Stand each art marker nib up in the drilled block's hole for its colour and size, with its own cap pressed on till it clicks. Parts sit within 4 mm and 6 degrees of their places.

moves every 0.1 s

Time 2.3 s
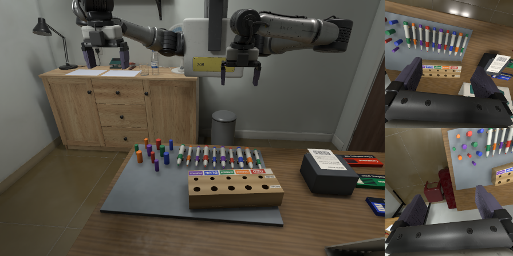C528 R436537414500600500600500490094e400503487 L537553425500600500600500490094e616518444

hold
R500498500 L500498500
R500494500e500494500 L500493500e500494500
R500487500e500487500 L500487500e500487500
R500481500e500481500 L500481499e500481500
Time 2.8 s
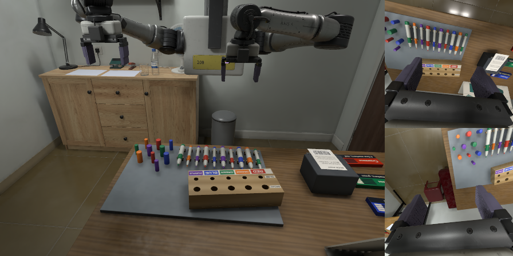C528 R436533414500600500600500490094e401500487 L538549425500600500600500490094e616516444

R500476500e500478500 L500477499e500478500
R500473500e501476500 L500473500e499476500
R500476500e501478500 L500476500e500477500
R500481500e500480500 L500481500e500480500
R500482500e500481500 L500482501e500481500
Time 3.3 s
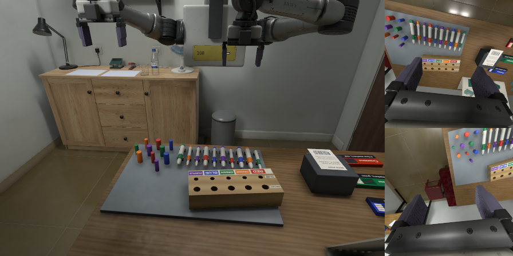C528 R436520414500600500600500490094e401488487 L537537425500600500600500490094e616504444

R500482500e500481500 L500481501e500481500
R500480500e500481500 L500480500e500481500
R500480500e500481500 L500481499e500481500
R500481500e500481500 L500481500e500481500
R500482500e500481500 L500482500e500481500
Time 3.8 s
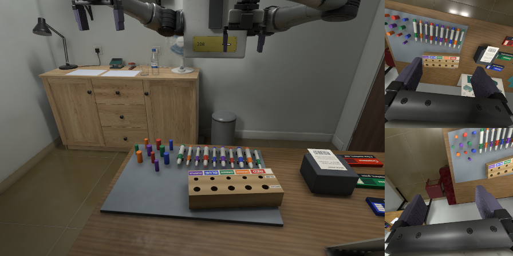C528 R436510414500600500600500490094e401478487 L537526425500600500600500490094e616493444

R500481500e500481500 L500481500e500481500
R500481500e500481500 L500482500e500482500
R500482500e500481500 L500482500e500482500
R500482500e500482500 L500482500e500481500
R500483500e500482500 L500482500e500482500
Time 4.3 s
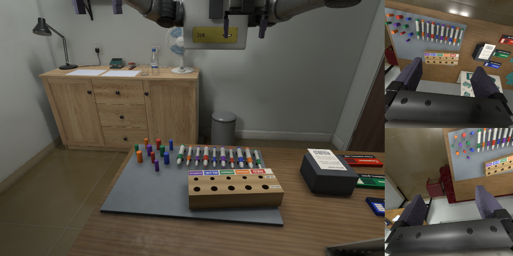C528 R436500414500600500600500490094e401468487 L537516425500600500600500490094e616483444

R500486500e499483500 L500485500e500484500
R500491500e498488500 L500492500e501488499
L500498500
hold
hold
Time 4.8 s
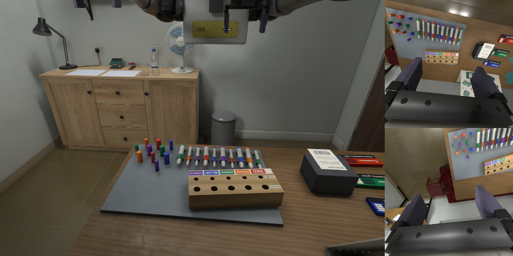C528 R436497414500600500600500490094e400463487 L537513425500600500600500490094e616478444

hold
hold
B500500498
B500499490
B500499477
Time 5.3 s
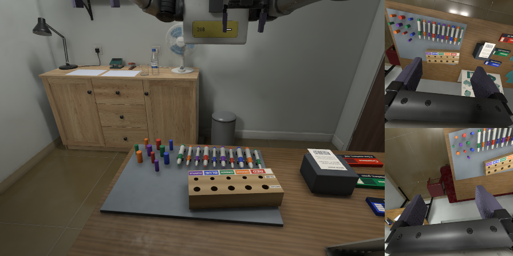C528 R434497416500600500599500488094e400463488 L535513425500600500599500488094e615478443

B500498464
B500497453
B500496444
B501496435
B501496429
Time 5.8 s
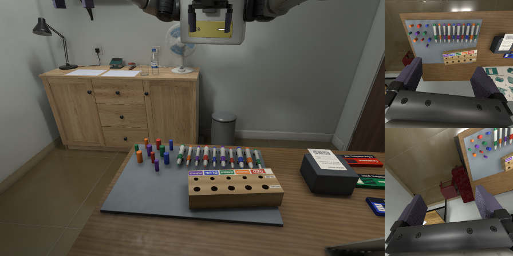C528 R407497438500600500595500469094e389463513 L508513426500600500595500469094e593478429

B501495425
B501495422
B501495423
B502496425
B502496429
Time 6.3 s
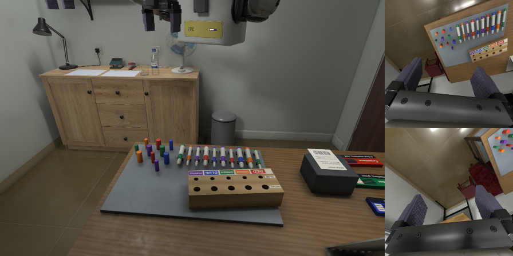C528 R378497476500600500582500443094e382463553 L472513436500600500582500443094e554478415

B502496436
B502497445
B501498454
B501498465
B501499478
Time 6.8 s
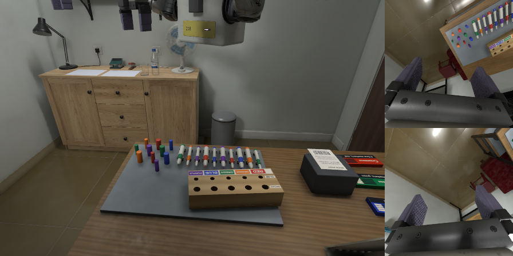C528 R367497503500600500571500430094e385463580 L452513447500600500571500430094e526478412

B501500491
hold
hold
hold
hold
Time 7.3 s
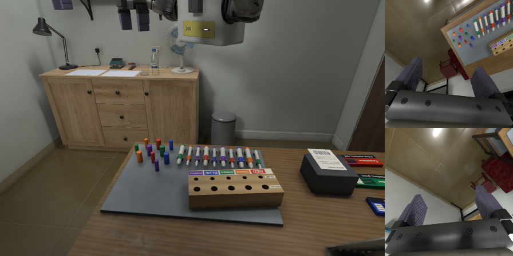C528 R366497504500600500570500429094e385463582 L451513447500600500570500429094e524478412

hold
hold
hold
L509503495501499500460
L520509490502498499460
L530521485505496497460
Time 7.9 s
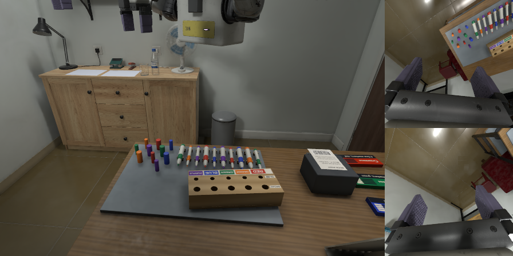C528 R366497504500600500570500429094e385463582 L455515445500600501571501430094e528480410

L534532483508493496500
L536538483509492496500
L536539484509492496460
L536540484510491495460
L535540483510491495460e539519497
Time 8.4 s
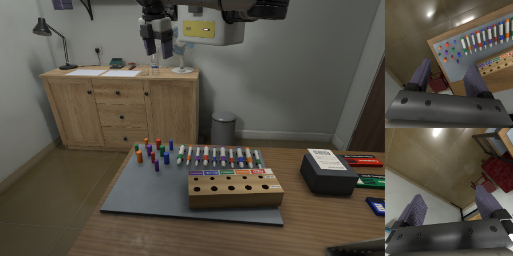C528 R366497504500600500570500429094e385463582 L474534436506598518581505442060e549493405

L535540483510491495465
L534540484509491495500
L533540484509492495500
L533540484510492496500
L533540483510491496500
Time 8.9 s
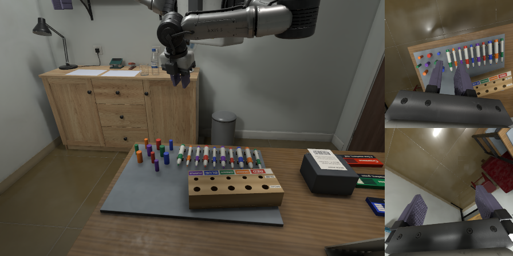C528 R366497504500600500570500429094e385463582 L492556427510592537590507456025e568503406

L533541484509491495500
L532541485509491495500
L532542485509491496500
L531542484509492496500e512511505
L531542485510492495500
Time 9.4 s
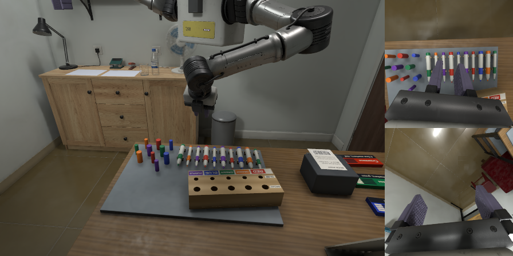C528 R366497504500600500570500429094e385463582 L509578418511583554596505473025e579511409

L529542485510491495500
L529544486509491496500
R500500500 L527544487508492496500
L524544488507493496500
L517538492504496498500
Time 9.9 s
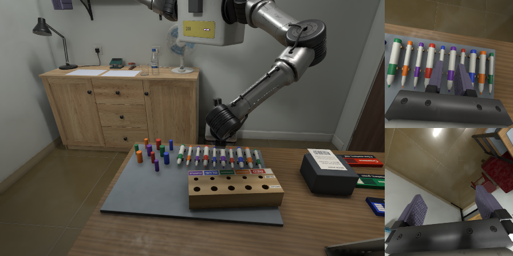C528 R366497503500600500570500429094e385463582 L524602411507572569599501489025e579522412

L509530496502498499500
L503516498
L500506499
L500500499
hold
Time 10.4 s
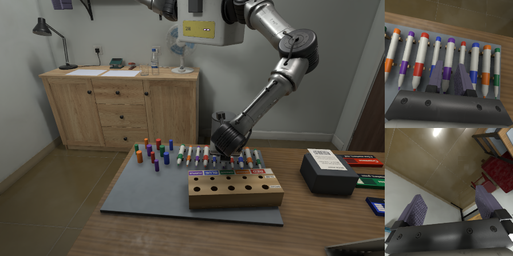C528 R366497503500600500570500429094e385463582 L527610409507570571600500490025e576526413

hold
hold
L500506500
L500512500499501500500
R500500500 L500513501
L500510501500500500500e493503500
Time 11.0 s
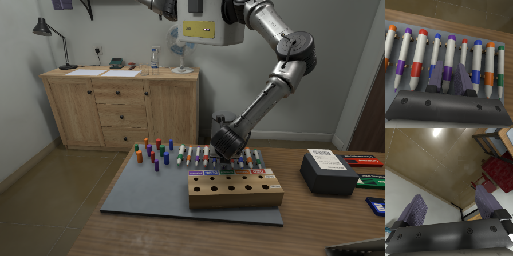C528 R366497504500600500570500429094e385463582 L526614410507571570599500489025e575529413

L500507499
L500504499500500500489
L500503500
L500502500
hold
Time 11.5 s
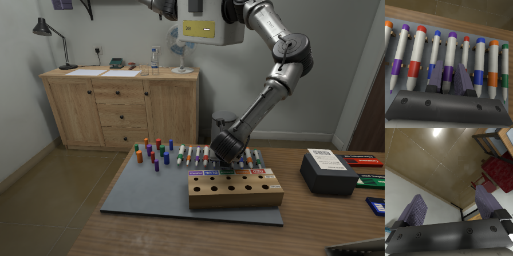C528 R366497503500600500570500429094e385463582 L527616410507571570599500490023e573529413

hold
hold
L500498500499500500500
L500487499497500500500
L499476498494499500500
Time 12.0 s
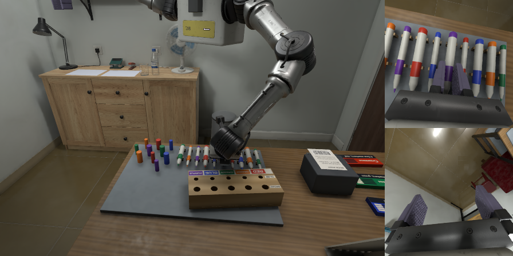C528 R366497504500600500570500429094e385463582 L526613409507573568599500490017e574528413

L497473494489499501500
L496476491484499501500
L494479488481499500500
L493481485480498500500
L491482483480498501500
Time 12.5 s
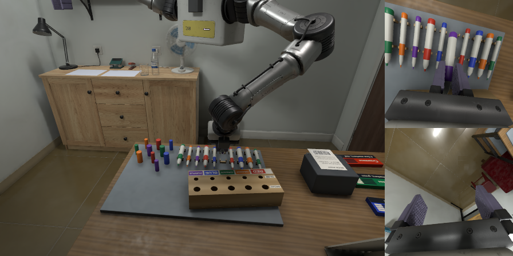C528 R366497503500600500570500429094e385463582 L523601403505591542600498493017e584516412

L491482482481499501500
L490484481481499500500
L489485480480498500500
L489486479480498501500
L489486478480499501500
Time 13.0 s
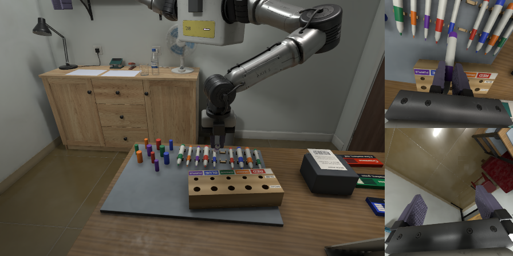C528 R366497503500600500570500429094e385463582 L518592392503600506600498497017e587511412

L489487477480499500500e495494497
L487487477480499500500e492494496
L487488477480499500500
L488489477481498501500
L488490477481498501500
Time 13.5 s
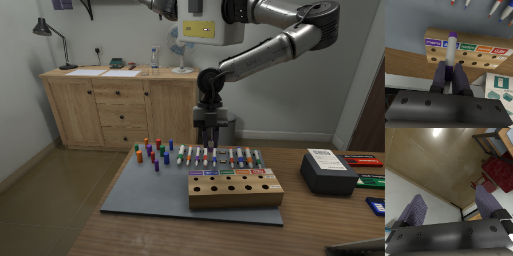C528 R366497503500600500570500429094e385463582 L511586380502595470600498500017e584509410

L487490476480499500500
L487491476480499500500
L486493476480499501500
L487497476480499501500
L487502477481499500500
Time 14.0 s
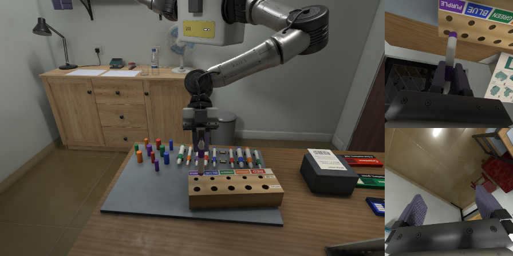C528 R366497503500600500570500429094e385463582 L504582367502578438600500503017e577511409

L490511483486499500500e482510498
L494518489492499500500e484510499
L498513495496500500500e492507500
L500505499e497502500
hold
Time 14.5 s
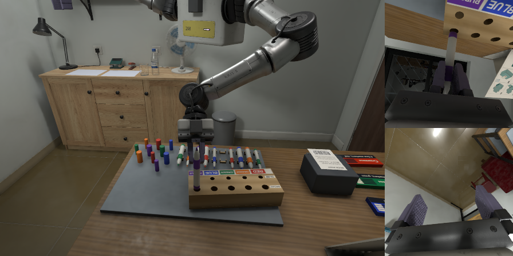C528 R366497503500600500570500429094e385463582 L501588363502571429600500503017e571515408

hold
L500502500
L501505500500499500500
L501509500
L501514500
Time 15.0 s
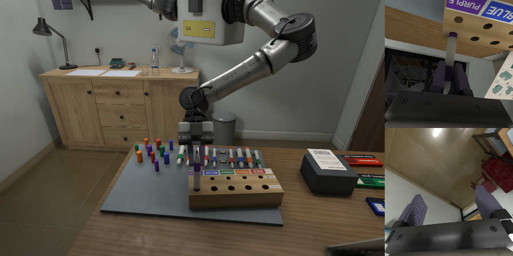C528 R366497503500600500570500429094e385463582 L502591363503571429600500504017e570516408

L500521500
L500525500
L500521501
L500514500
L500506500
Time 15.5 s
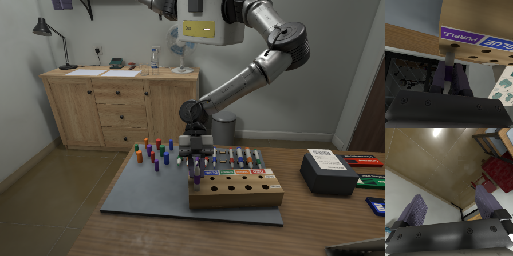C528 R366497503500600500570500429094e385463582 L502601363503571429600500504017e567522409

L500502500
hold
hold
L500500500500500500510
hold
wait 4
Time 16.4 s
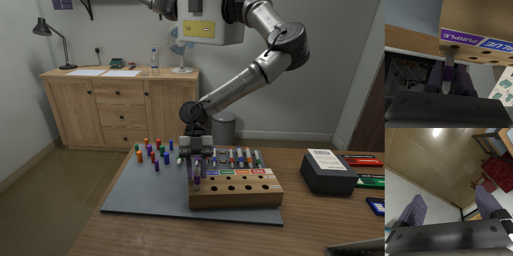C528 R366497503500600500570500429094e385463582 L502601363503571429600500504027e567522410

L499497506
L499492516501500500500
L493490527505500500500e502493498
L483494536510500501500e494494497
L473498541514500501500e487499498
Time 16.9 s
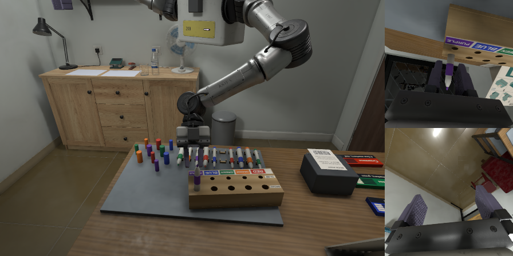C528 R366497503500600500570500429094e385463582 L499598373503576435600500504027e567520409

L468502542517500501500e481503499
L467505541518500501507e476504499
L466506539518500501500e474505500
L466506539518500500500e473508502
L466507539518500500500e472508503
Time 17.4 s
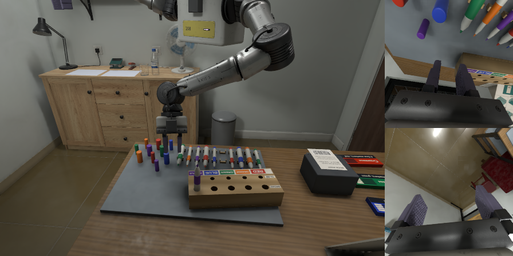C528 R366497503500600500570500429094e385463582 L481600395502592462600500504034e554523409

L466508539518500501500e472509504
L466508538517500501500e472511506
L466510537517500501500e471513508
L466512537517500501500e471514510
L472513531513500501500e475514510
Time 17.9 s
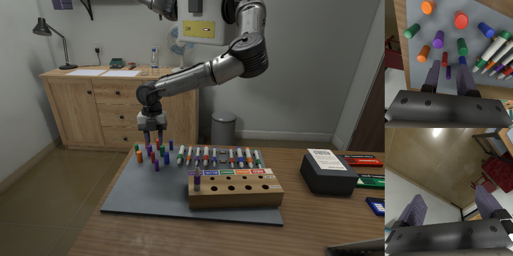C528 R366497503500600500570500429094e385463582 L463605416501600493600500504034e539529413

L481515520507500501500
L491513510
L497506503
hold
hold
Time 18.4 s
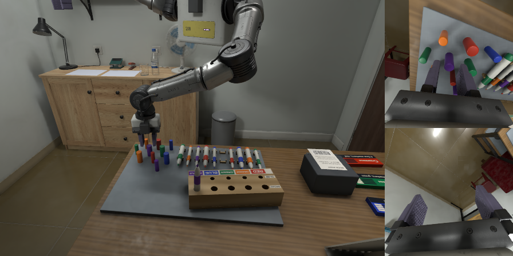C528 R366497503500600500570500429094e385463582 L458610422500600500600500504034e533533416

L501509500501501500500
L500518500
L500522500
L500520500500500500478
L500514500
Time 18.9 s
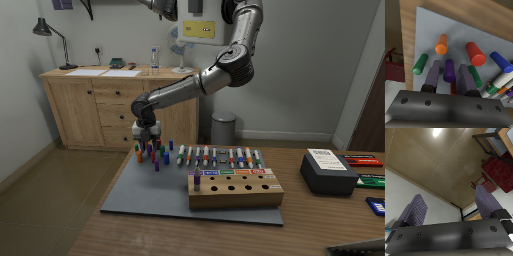C528 R366497503500600500570500429094e385463582 L458618422500600501600500503034e532537418

L500506500
hold
hold
hold
L500498500
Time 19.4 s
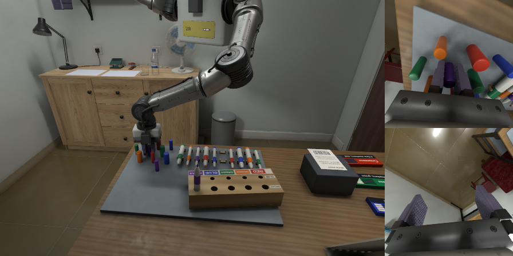C528 R366497503500600500570500429094e385463582 L458619422500600501600500503019e531538419

L501488499
L502475496e507485491
L508465487500500500490e514477486
L515461478
L522464471
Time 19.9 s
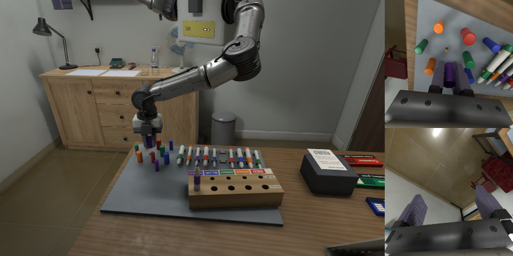C528 R366497503500600500570500429094e385463582 L461606417500600500600500503019e537530413

L526469467
L528474463
L528477461
L529480461e526484494
L529482460e524483495
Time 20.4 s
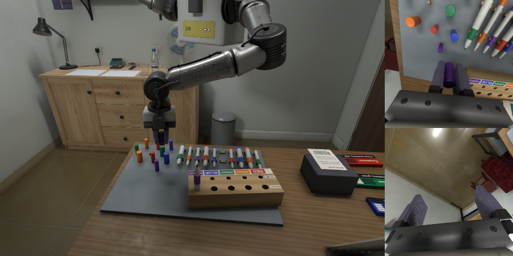C528 R366497503500600500570500429094e385463582 L476592397500600501600500503019e553521408

L529483459
L530484459
L530485459
L530487459499499500500
L530489459
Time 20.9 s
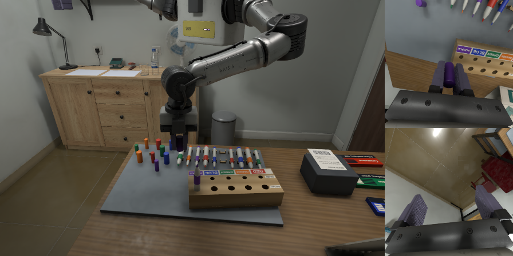C528 R366497503500600500570500429094e385463582 L491583375500600501600500504019e563515407

L529492461
L523499469e504496500
L514506480e499499500
L506506491
hold
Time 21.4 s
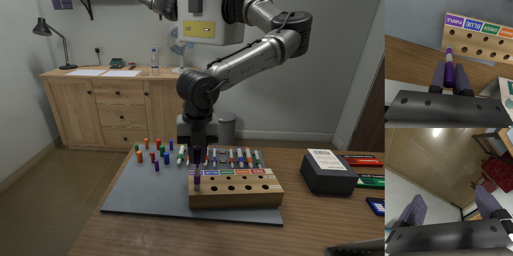C528 R366497503500600500570500429094e385463582 L502583361500600500600500504019e565514407

L500500500
hold
hold
L500503500
L501507499501501500500
L501513500
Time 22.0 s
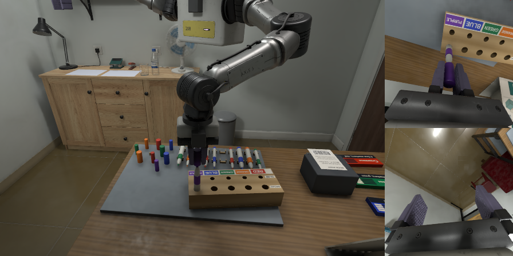C528 R366497503500600500570500429094e385463582 L502585361500600501600500504019e565515407

L500517501500500500500
L500518501
L500516500
L500515501
L501515504
